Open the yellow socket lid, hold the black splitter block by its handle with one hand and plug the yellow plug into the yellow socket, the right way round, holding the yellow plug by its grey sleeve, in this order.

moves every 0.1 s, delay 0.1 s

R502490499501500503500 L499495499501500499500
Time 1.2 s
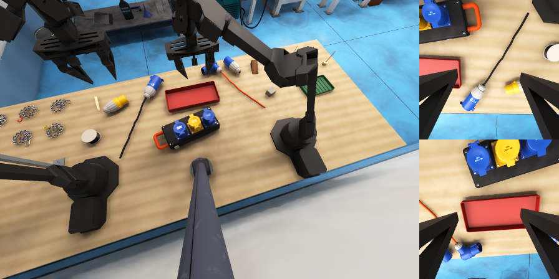C569 R488597347501600500402501479066 L422584330500600499402499479066

L494503503500503501500
L487517509498508503500
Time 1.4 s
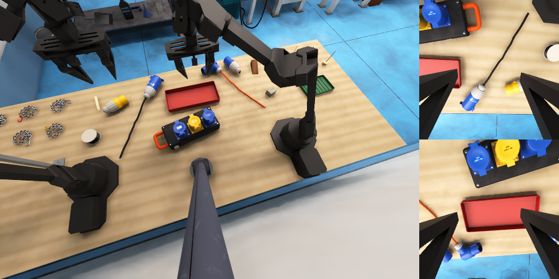C569 R488597347501600500402501479066 L422584330500600499402499479066

L477534517496515507500
L469548524494520509500
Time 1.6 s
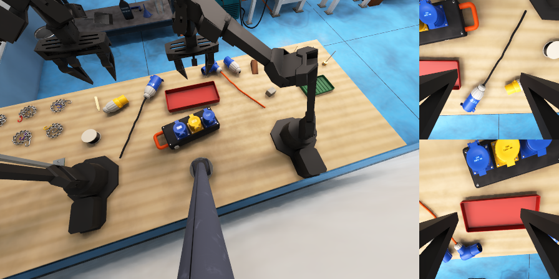C569 R488597347501600500402501479066 L420587331498600498401497485066

R503488499 L463557527493524511500
L460561527492526511500
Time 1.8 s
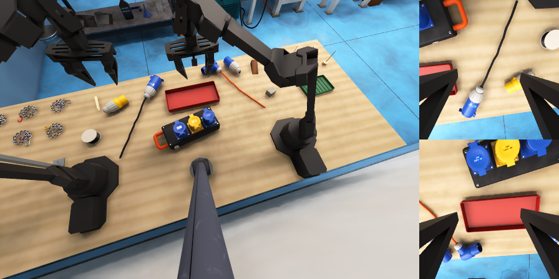C569 R488597347501600500402501479066 L414597336490599494400490501066

L458562527492527512500
L457562528492527512500
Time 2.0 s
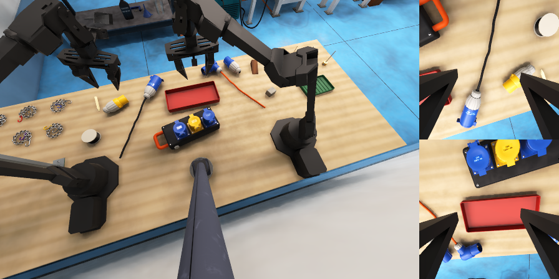C569 R488598347501600500402501479066 L409604339485599492402486513066

L456562529492527512500
L456562529493528512500
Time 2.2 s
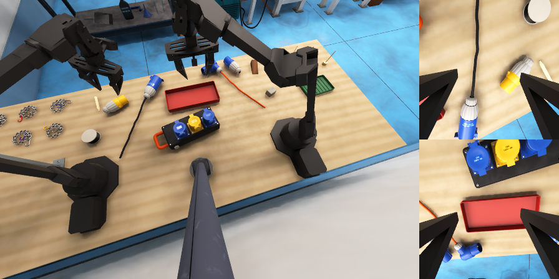C569 R488598347501600500402501479066 L403614344477597491406481529066

L456560529493528512500
L456558529493528512500
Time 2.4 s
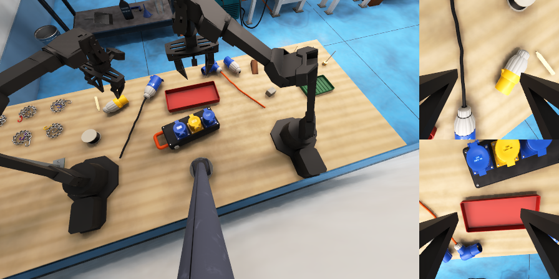C569 R488598347501600500402501479066 L395626350468594491416476548066

L459553527493525511500
L465547523494522510500
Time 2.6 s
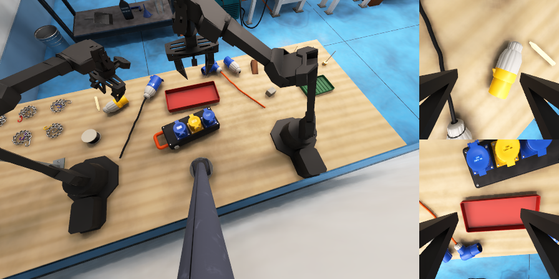C569 R488598347501600500402501479066 L388635354461592493426473561066

L475534517496515507500
L485520510498509504500
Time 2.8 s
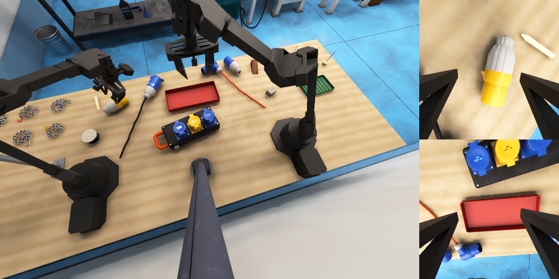C569 R488598347501600500402501479066 L385640356457590494432472568066

hold
hold
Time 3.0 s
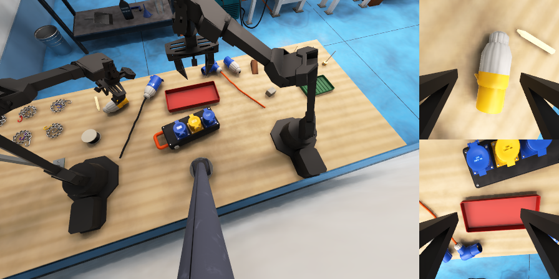C569 R488598347501600500402501479066 L383643358455589495436472571066

L497501501500501501500
L495506503500503501500
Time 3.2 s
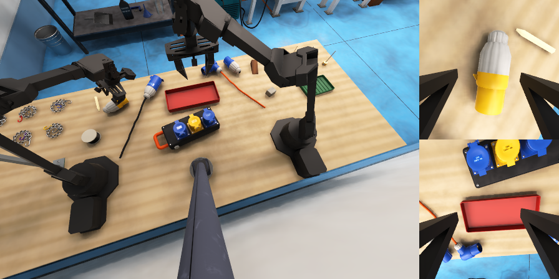C569 R488598347501600500402501479066 L382644358455589495437472572066

L493512506500505502500
L490518507500507502500
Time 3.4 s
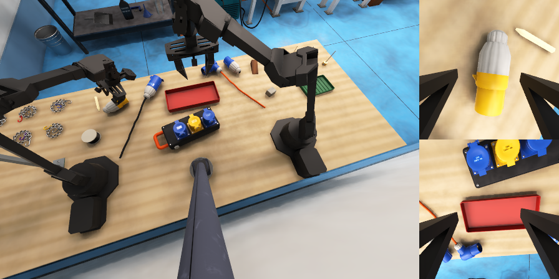C569 R488598347501600500402501479066 L382645359454589496438471573066

L488522507499507502500
L487522506499506501500
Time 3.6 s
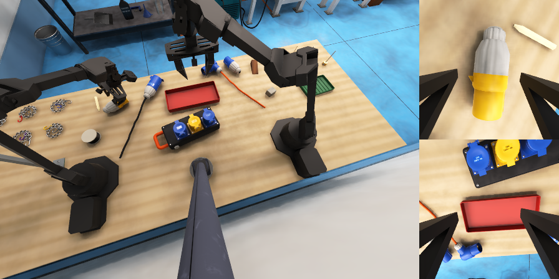C569 R488598347501600500402501479066 L381648360453588497441471575066

L487521504
L487520502
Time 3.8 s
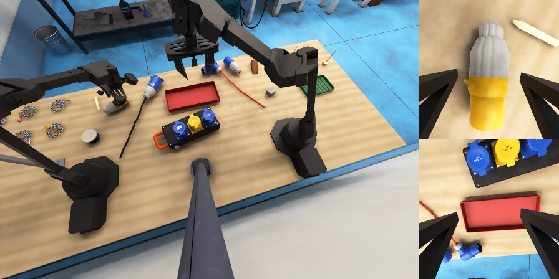C569 R488598347501600500402501479066 L379651360453588498443471577066

L488519500
L490516500500501500500
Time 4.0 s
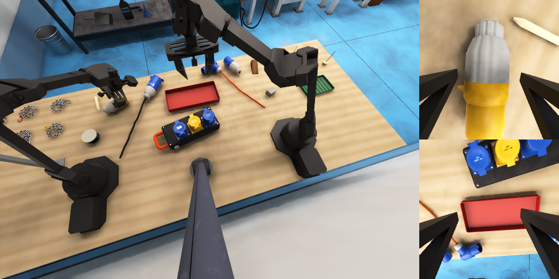C569 R488598347501600500402501479066 L377655361453588498444472578066

L492513500500501500460
L493509500501501500460
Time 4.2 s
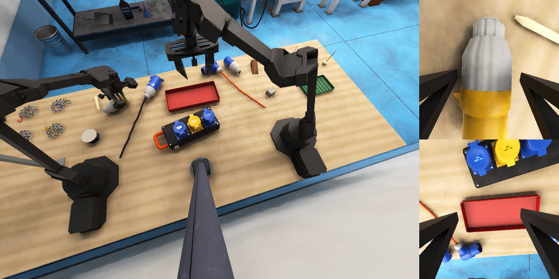C569 R488598347501600500402501479066 L376657360453588498444472578066

L495505500501500500460
L496502501501500501460
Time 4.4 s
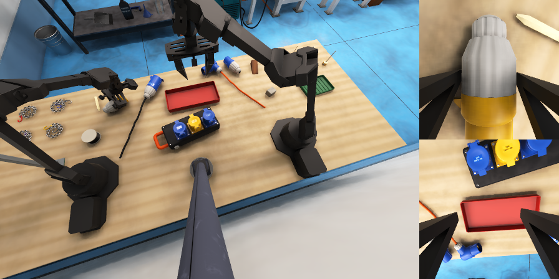C569 R488598347501600500402501479066 L375659360453588498445472579052

L497501501500500500490
L498501500500500500490
L498501500500500500490
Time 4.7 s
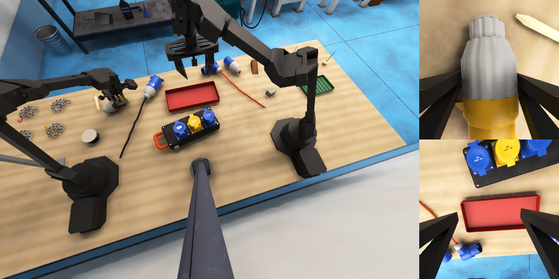C569 R488598347501600500402501479066 L375659361452588498445472578050

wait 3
R499494500496505502500 L502482503503499499500
R496501500490510502500 L505463506505499498500
R491509501482517501500 L509446506
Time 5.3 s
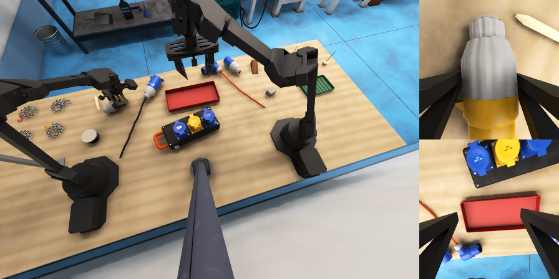C569 R488597347501600498402500481066 L375659360452588498445472578050

R487516502477522499500 L512431508506502498500
R486518502473526498500 L519430506505508500500
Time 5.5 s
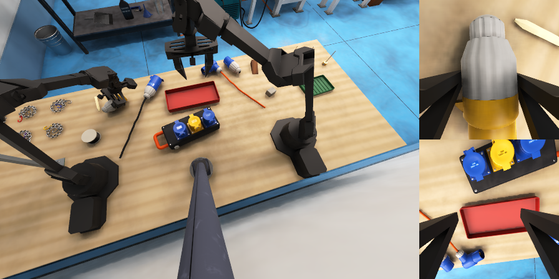C569 R487599347500600491401499487066 L375655360453588497444472578050

R485517502471527497500 L526434504503515502500
R485515502470528497500 L538444502500525503500
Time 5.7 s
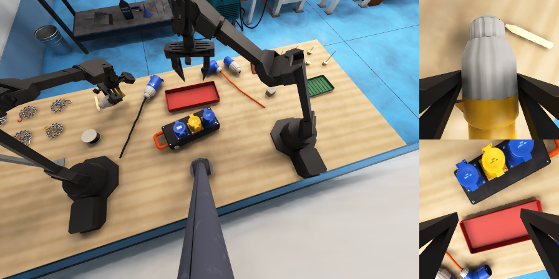C569 R484604347500596473400501506066 L378645361452588499448472581050

R484513503470529496500 L547452500498534504500
R484512504470529494500 L556458499496541505500
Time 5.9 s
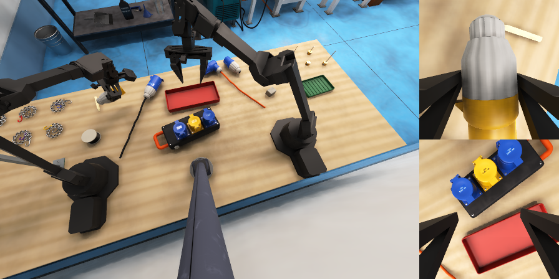C569 R482606347498592462402505517066 L382640360451587502456473586050

R485513504469529491500 L560461498495545505500
R486512505468528490500 L563465497494547505500
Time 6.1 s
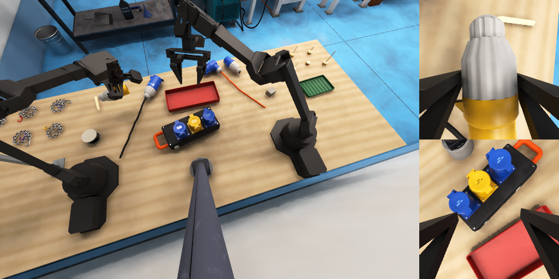C569 R479610347493583445408515535066 L392635360449585510482478596050

R486508506468527489500 L563468496493547505500
R487505508468527489500 L564472496492547506500
